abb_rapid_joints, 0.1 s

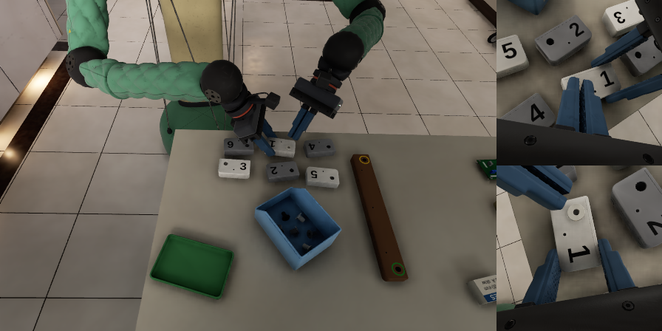R joints 47 9 -51 88 -127 77 -18, 820 194 18, 16 55 -82, 96 -28 0, 41. L joints 35 46 -34 106 -114 65 -11, 828 248 58, 45 -50 -74, -74 -67 1, 3. Torso joints 693. Camera 1284 53 569, -59 11 -80, 13 99 4
T_ROB_R: MoveAbsJ [47.0,8.8,-50.8,88.3,-126.6,77.2,-18.4], vmax, fine, tool0;
T_ROB_R: g_MoveTo 41.0;
T_ROB_L: MoveAbsJ [35.3,45.9,-34.4,106.1,-114.0,65.5,-11.3], vmax, fine, tool0;
T_ROB_L: g_MoveTo 3.1;
Set_torso [692.7];

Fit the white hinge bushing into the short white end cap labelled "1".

T_ROB_R: g_MoveTo 31.2;
T_ROB_L: MoveAbsJ [35.1,46.5,-34.1,106.6,-113.5,65.6,-11.2], vmax, fine, tool0;
T_ROB_L: g_MoveTo 6.5;
